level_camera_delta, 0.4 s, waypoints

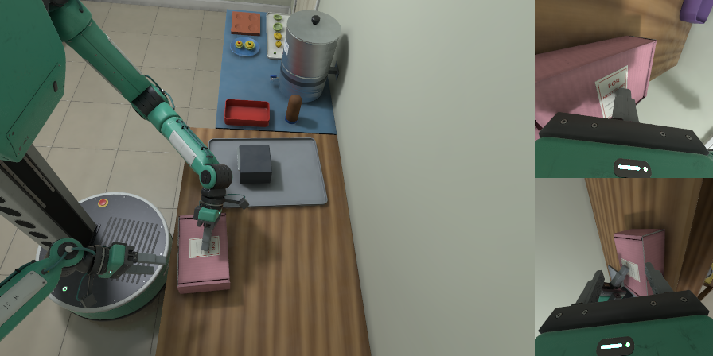R -211 884 283, 84 53 11, -52 85 -7, 70. L -93 953 367, -11 67 -73, -11 -74 -67, 0. Base. Camera 1043, 8 84 54, 100 -9 0

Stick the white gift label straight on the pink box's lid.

R498492489499500500500 L500500501500500500500 B500500500
